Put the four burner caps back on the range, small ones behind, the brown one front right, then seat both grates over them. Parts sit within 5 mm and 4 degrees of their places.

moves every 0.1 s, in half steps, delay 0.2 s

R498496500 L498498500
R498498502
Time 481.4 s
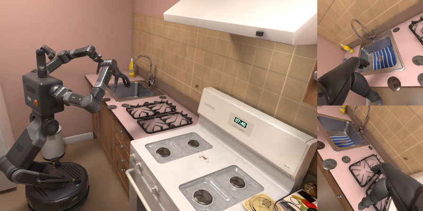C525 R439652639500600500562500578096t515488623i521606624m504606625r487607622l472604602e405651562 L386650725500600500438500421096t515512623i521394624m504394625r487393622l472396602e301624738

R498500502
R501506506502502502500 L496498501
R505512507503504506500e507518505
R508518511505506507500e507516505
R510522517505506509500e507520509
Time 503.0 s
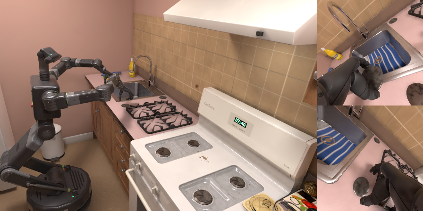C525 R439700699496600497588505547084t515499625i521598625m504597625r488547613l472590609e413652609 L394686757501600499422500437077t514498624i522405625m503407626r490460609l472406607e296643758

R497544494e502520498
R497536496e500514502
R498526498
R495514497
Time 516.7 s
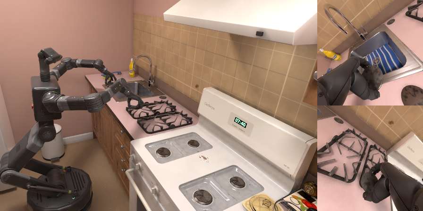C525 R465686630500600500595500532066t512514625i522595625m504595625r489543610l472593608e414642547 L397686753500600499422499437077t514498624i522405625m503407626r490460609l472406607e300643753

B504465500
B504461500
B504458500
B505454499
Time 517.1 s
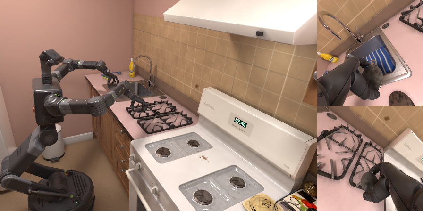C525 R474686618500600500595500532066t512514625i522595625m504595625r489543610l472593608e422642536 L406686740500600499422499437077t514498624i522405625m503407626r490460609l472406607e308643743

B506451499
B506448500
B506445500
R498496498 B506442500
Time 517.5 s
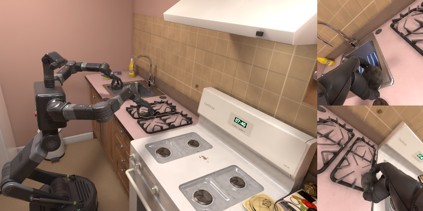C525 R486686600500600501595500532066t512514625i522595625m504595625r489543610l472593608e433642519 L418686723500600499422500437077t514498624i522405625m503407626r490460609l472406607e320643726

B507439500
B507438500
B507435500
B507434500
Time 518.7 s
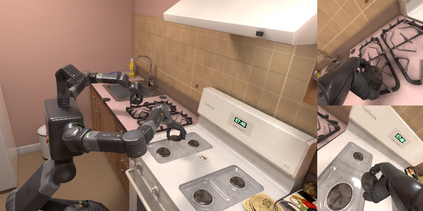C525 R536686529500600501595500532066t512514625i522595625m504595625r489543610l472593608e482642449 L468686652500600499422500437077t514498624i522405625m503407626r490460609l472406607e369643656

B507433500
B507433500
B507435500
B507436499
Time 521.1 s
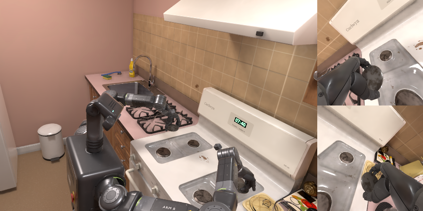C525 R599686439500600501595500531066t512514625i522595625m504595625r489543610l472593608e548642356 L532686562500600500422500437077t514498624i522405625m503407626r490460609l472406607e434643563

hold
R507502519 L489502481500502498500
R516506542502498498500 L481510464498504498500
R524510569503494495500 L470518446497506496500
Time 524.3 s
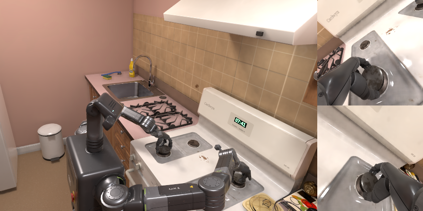C525 R616711481506600506591492540066t512514625i522595625m504595625r489543610l472593608e555655397 L520712539504600495416501445077t514498624i522405625m503407626r490460609l472406607e427654566

R498506498 L500506498
R500500498
R500498498 Lt501491500r500497503
Lt502488500r500495504
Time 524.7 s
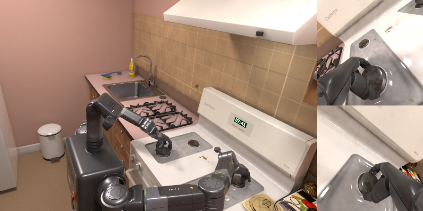C525 R616714481506600506591492540066t512514625i522595625m504595625r489543610l472593608e555657397 L520714539505600495416501445077t514498624i522405625m503407626r490460609l472406607e428655566

Lt502484500m500507500r499493505
L498500498t502479499m500506500
L498500498500500498500t502477499
R500498498 Lr498493505
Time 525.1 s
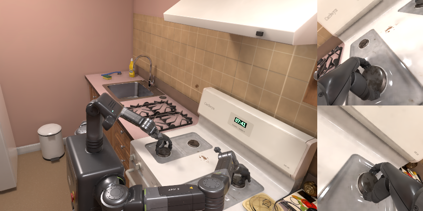C525 R616714481506600506591492540066t512514625i522595625m504595625r489543610l472593608e555657397 L520714539504600495416501445077t515499624i522405625m503407626r490459609l472406607e428655566

hold
hold
Lt503503501i500496499m500490499r500499501
Lt507509500i501491498r500499502
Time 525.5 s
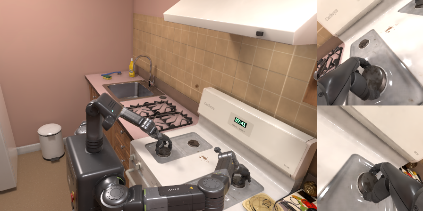C525 R616714481506600506591492540066t512514625i522595625m504595625r489543610l472593608e555657397 L520714539505600495417501445077t515497624i522405625m503407626r489458610l472406608e428655566

Lt507508500i501491498m500490499r500500502
R500498498 L498502498t504510499m500490499
Lt497510498i500498500m500493499r500498503
Lt495511497m500495500r500497503
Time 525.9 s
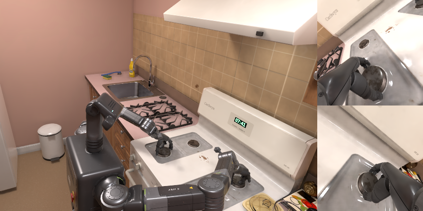C525 R616714481506600506591492540066t512514625i522595625m504595625r489543610l472593608e555657397 L520714539505600495416501445095t521505624i523396623m503396626r489459610l472406608e428655566

Lt495511495m500497500r500495503
Li500499500r500494503
Lt498505498i500498500m500497500r499494503
Lt499499500m500498500r499494504
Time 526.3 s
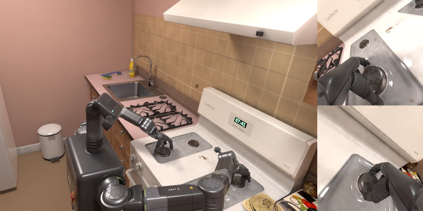C525 R616714481506600506591492540066t512514625i522595625m504595625r489543610l472593608e555657397 L520714539505600495416501445096t517519620i523395623m503389625r490459610l472406607e427655566

Lt500498501i500497499r499494504
Lt500500501i500495498r499495504
Lt500499500r499496504
Rt505484499i500503500m500509499r500499501l501500500 Lt500502499r499497503
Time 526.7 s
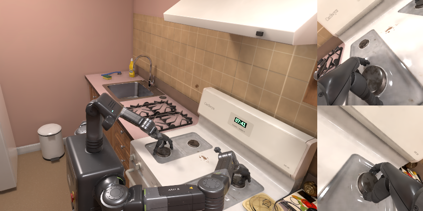C525 R616714481506600506591492540066t512514625i522595625m504595625r489543610l472593608e555657397 L520714539505600495417501445096t515520620i523391623m503386625r489458610l472406607e427655566

Rt507489501i500509498r500498501l501500500 Lt500504499r499498503
Ri501509498m500509499r500497500l500501500 Lt500500501r500498503
Rt502494500i501507498m500509498r500499501 Lt500500501r500498503
Rt498492499i500502500m500506499r500501501 Lt500503499
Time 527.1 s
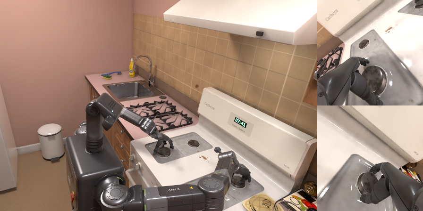C525 R616714481506600506591492540083t518504625i522600624m504603625r489541610l473593608e555657397 L520714539505600495416502445096t516520620i523388621m503386625r489458610l472406608e428655566

Rt497492499m500504500r499504502l501500500 Lr500497503
Rt497493499m500502501r499504501 Lr500496503
Rt498493499i500502500m500502501r500504500 Lr500495503
Rt498492498m500503501r500504500
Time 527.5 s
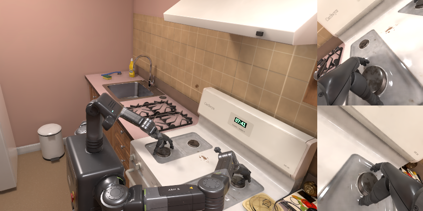C525 R616714481506600506591492540096t516495625i522604624m504610624r489540610l472592608e555657397 L520714539505600495416502445096t516522619i523388621m503386625r490459610l472406607e428655566

Rt499494498i500503499m500503500r500504501 Lr499494504
Ri500504499r500502501
Rr500499501
Ri500503499r500496500 Lr499495504
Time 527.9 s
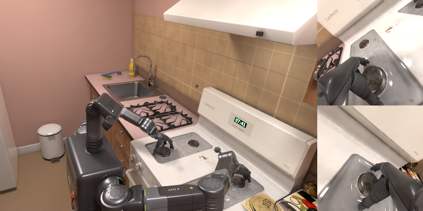C525 R616714480506600506591492540096t514487623i522607623m504614625r489544610l472592608e555657397 L520714539505600495416501445096t516522619i523388621m503386625r489458610l472406607e427655566

Ri500503499r500496500
Rr501496500 Lr499496503
R498500500 Lr499497503
Rr500500501
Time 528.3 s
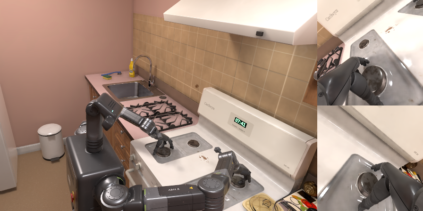C525 R616714480506600506591492540096t514486622i522612622m504614624r489541610l472592608e555657397 L520714539505600495417501445096t516522619i523388621m503386625r489458610l472406607e428655566

Rr500504501 Lr500498503
hold
Rr500504500 L498504498
Rr499505502
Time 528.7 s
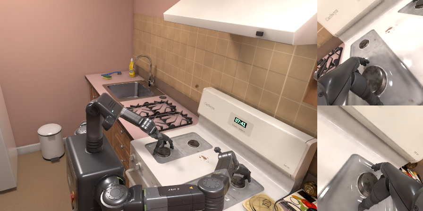C525 R616714481506600506591492540096t514486622i522613621m504614624r490540610l472592608e555657397 L520714539505600495416502445096t516522619i523388621m503386625r489459610l472406608e428655566

Rr499505503 L498502498
R500488498r499504504 L497492496r500496503
R500476498502500500500r499502504 L495480497498498500500r500495503
R498462498r500499502 L498464498
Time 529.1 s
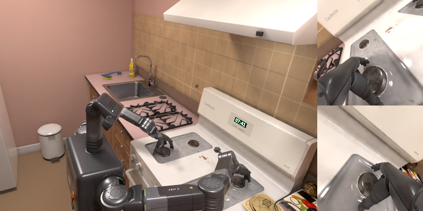C525 R616714481506600506591492540096t514486622i522613621m504614624r489544610l472592608e555657397 L520714539505600495416501445096t516522619i523388621m503386625r489459611l472406607e428655566

R495452497t500502501r501497498 L498448500t500498501r500501499e497474496
R493436491t500503501m500501500r501497497 L495430507502500502500t500497502i499499500m501499500r500503498
R485424480t501503501 L490418516m501499499r500503498
R467438454498500500500 L482422533505500505500t500497501
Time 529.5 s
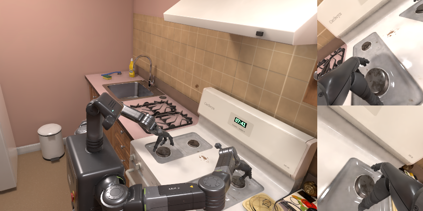C525 R616706481506600507591492540096t514487623i522613621m504614624r489543612l472592608e555654396 L519706539505600494417501444096t516522619i523387621m503386625r489455613l472406607e427652566

R450458430496498503500t500501500e499468417 L478430547507500507500r500501499
R442474415497500505500e495476406 L480450543507500507500
R437480410497500505500e489482405 L486468528e486492498
R437482408497500505500e487484405 L492482515502500502500e492488497
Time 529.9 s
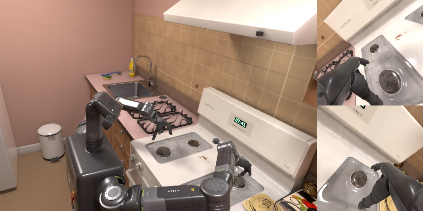C525 R608695470506600506591493540096t515490623i522613621m504615624r490542611l472592608e554647385 L516691547501600498417500444096t516518621i522388622m504386624r489458611l472406607e422647565

R437482410497500505500 Le500492498
R437486410495500505500
R435484412495500505500
R438484416
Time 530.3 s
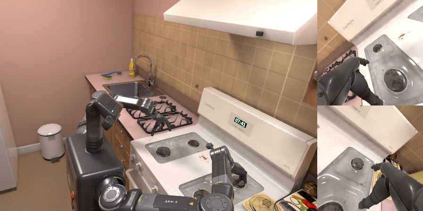C525 R595691452504600504591495540096t515490623i522613621m504615624r490542611l472592608e551644365 L514688550500600499417500444096t516518621i522388622m504385624r489458611l472406607e420646565

R442484421497500505500
R457488439
R470492460497498505500
R485496480
